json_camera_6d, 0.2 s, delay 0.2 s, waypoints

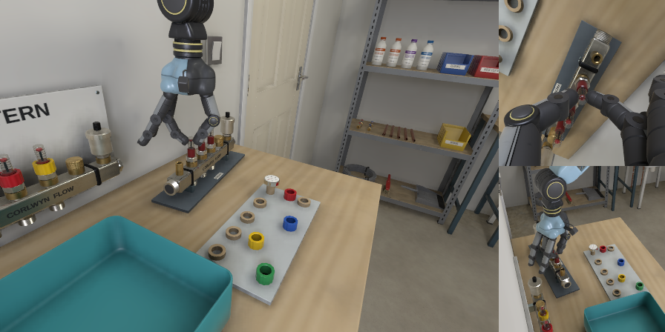R -139 -71 631, -7 89 46, -100 -4 -7, 9, tips 0 -17 176, 30 103 174, 0 16 177, -30 99 175. Camera 378, 7 -89 -45
{"arm": {"position": [-0.139, -0.071, 0.631], "rotation": [0.041, 0.458, -0.888, -0.997, -0.041, -0.067], "gripper": 0.009, "thumb": [0.000, -0.017, 0.176], "index": [0.030, 0.103, 0.174], "middle": [0.000, 0.016, 0.177], "ring": [-0.030, 0.099, 0.175]}}

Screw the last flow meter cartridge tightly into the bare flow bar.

{"arm": {"position": [-0.138, -0.072, 0.631], "rotation": [-0.675, 0.293, -0.677, -0.734, -0.356, 0.579], "gripper": 0.000, "thumb": [0.000, -0.006, 0.171], "index": [0.030, 0.109, 0.169], "middle": [0.000, 0.000, 0.171], "ring": [-0.030, 0.099, 0.175]}}
